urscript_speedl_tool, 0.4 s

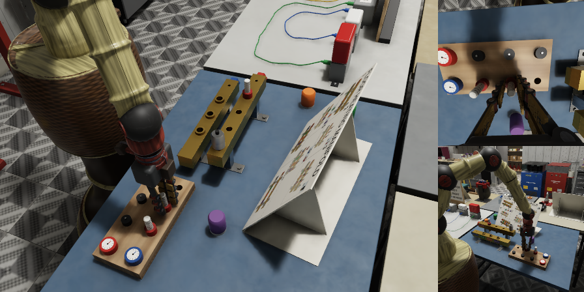R -195 805 571, -1 100 0, 41 0 91, 27. Base. Camera 859, -6 73 68, 100 8 0

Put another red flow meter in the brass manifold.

speedl(in_tool([0.000, 0.005, -0.044, 0.00, 0.00, 0.00]), a=5)
rq_move(255)
set_base([0.000, 0.000, 0.000])
